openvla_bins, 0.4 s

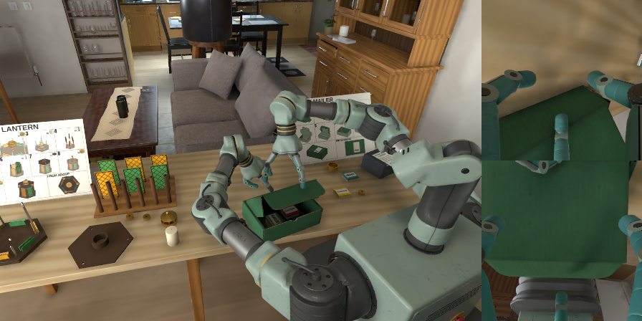R 161 55 1013, 10 94 33, 99 -7 -10, 140, tips 0 -78 147, 68 39 147, -68 39 147. L 95 86 1181, 50 56 66, 44 -82 36, 68, tips 0 42 147, 36 -21 147, -36 -21 147. Base. Camera 1605, 1 -83 -56

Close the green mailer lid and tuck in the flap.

126 130 128 126 130 128 254 128 128 128 128 128 128 128 128 128 128 128 128 128 128 128 122 128 128 128 128 128 128 128 128 128 128 128 128
